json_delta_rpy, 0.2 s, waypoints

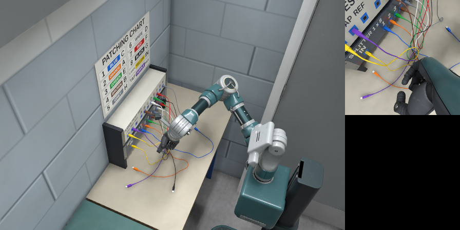R 505 -22 200, 32 51 -80, 16 -86 -49, 6, tips 17 32 106, 18 62 108, 6 44 74, -10 41 66, -21 39 60. Base. Camera 146 774 1345, 25 -65 -72, -92 -39 4

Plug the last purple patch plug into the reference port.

{"arm": {"position": {"x": -0.4, "y": 16.9, "z": -12.0}, "rotation": {"roll": -7.2, "pitch": -4.5, "yaw": 7.1}, "grip": 0.07, "thumb": {"thumb_x": -0.1, "thumb_y": 0.0, "thumb_z": -0.5}, "index": {"index_x": -0.2, "index_y": -0.5, "index_z": -0.7}, "middle": {"middle_x": -0.2, "middle_y": -0.2, "middle_z": -0.4}, "ring": {"ring_x": 0.0, "ring_y": 0.3, "ring_z": 0.0}, "little": {"little_x": 0.2, "little_y": 0.0, "little_z": 0.2}}, "base": {"forward": -0.1, "left": 0.0, "turn_left": 0.0}}
